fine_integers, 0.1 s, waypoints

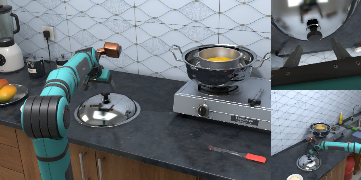R 648 221 123, 59 8 -81, -15 99 0, 75. Camera -748 -767 864, 78 47 -41, 49 -87 -6
64847,22089,12275,-1857,25015,572,7544

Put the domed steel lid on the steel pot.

65084,22198,9547,-1847,25045,579,7544
